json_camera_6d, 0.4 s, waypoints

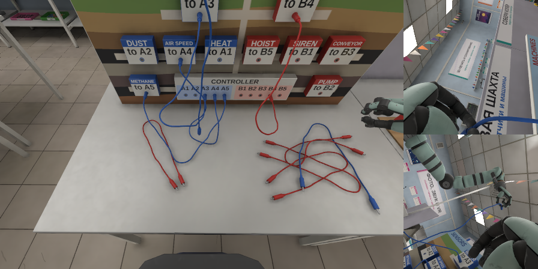R 306 -38 335, -68 -13 72, -61 -44 -66, 7, tips 15 26 90, 15 54 91, 5 36 62. L -24 -353 128, 13 -7 99, -75 65 14, 0, tips 13 -32 90, 16 -45 92, 5 -38 53. Base. Head 0 41. Camera 507, 0 -60 -80
{"right": {"position": [0.306, -0.038, 0.335], "rotation": [-0.401, 0.890, -0.218, -0.615, -0.438, -0.656], "gripper": 0.007, "thumb": [0.015, 0.026, 0.090], "index": [0.015, 0.054, 0.091], "middle": [0.005, 0.036, 0.062]}, "left": {"position": [-0.024, -0.353, 0.128], "rotation": [0.649, 0.760, -0.030, -0.750, 0.646, 0.142], "gripper": 0.000, "thumb": [0.013, -0.032, 0.090], "index": [0.016, -0.045, 0.092], "middle": [0.005, -0.038, 0.053]}, "base": [0.000, 0.000, 0.000], "head": [-0.001, 0.721]}

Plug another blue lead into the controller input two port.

{"right": {"position": [0.306, -0.038, 0.335], "rotation": [-0.401, 0.890, -0.218, -0.616, -0.437, -0.656], "gripper": 0.007, "thumb": [0.015, 0.026, 0.090], "index": [0.015, 0.054, 0.091], "middle": [0.005, 0.037, 0.062]}, "left": {"position": [-0.024, -0.353, 0.128], "rotation": [0.649, 0.760, -0.031, -0.750, 0.646, 0.142], "gripper": 0.000, "thumb": [0.015, -0.037, 0.088], "index": [0.017, -0.040, 0.088], "middle": [0.005, -0.038, 0.053]}, "base": [0.000, 0.000, 0.000], "head": [0.002, 0.721]}
